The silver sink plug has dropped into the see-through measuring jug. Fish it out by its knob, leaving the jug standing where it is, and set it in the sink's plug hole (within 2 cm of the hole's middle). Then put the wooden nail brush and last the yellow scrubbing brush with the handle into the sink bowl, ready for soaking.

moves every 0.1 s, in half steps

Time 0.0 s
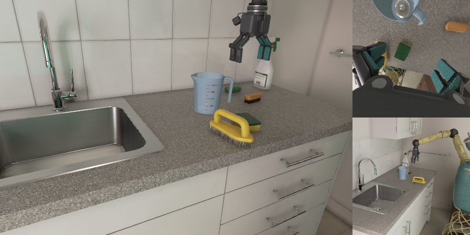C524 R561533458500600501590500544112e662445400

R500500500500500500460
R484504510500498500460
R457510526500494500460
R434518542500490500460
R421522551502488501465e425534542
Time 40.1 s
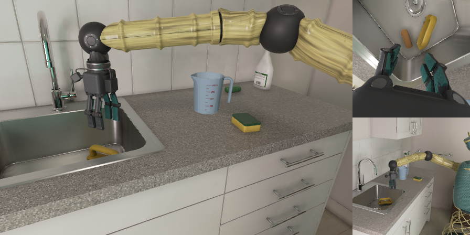C524 R445572414500600500541500591062e565506411

hold
hold
hold
hold
hold
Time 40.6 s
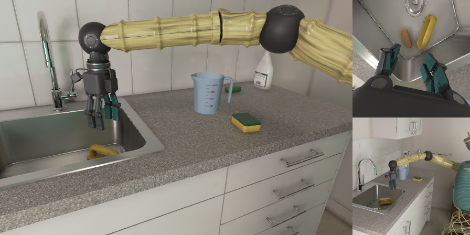C524 R445572414500600500541500591062e565506411

hold
hold
hold
hold
hold
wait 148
done
